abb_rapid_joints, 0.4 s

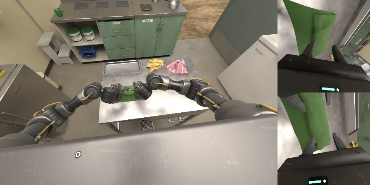R joints 46 18 -74 106 -59 -70 45, 505 -25 912, 59 20 -78, 80 -1 60, 58. L joints 36 25 -61 111 -53 -69 27, 504 74 913, 58 -22 -78, 80 0 60, 57. Torso joints 858. Base. Head -7 60. Camera 116 -8 1537, 49 -6 -87, -12 -99 0
T_ROB_R: MoveAbsJ [46.3,17.6,-73.7,105.7,-58.7,-70.3,44.6], vmax, fine, tool0;
T_ROB_R: g_MoveTo 57.9;
T_ROB_L: MoveAbsJ [36.3,24.6,-60.8,111.0,-53.1,-68.8,26.9], vmax, fine, tool0;
T_ROB_L: g_MoveTo 57.5;
Set_torso [858.5];
Set_base [0.0,0.0,0.0];
Set_head [-7.0,60.2];

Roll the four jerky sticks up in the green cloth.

T_ROB_R: MoveAbsJ [50.4,12.7,-65.6,96.9,-82.4,-55.4,60.2], vmax, fine, tool0;
T_ROB_R: g_MoveTo 62.9;
T_ROB_L: MoveAbsJ [46.4,19.3,-59.0,102.1,-83.6,-54.2,54.5], vmax, fine, tool0;
T_ROB_L: g_MoveTo 63.5;
Set_torso [857.2];
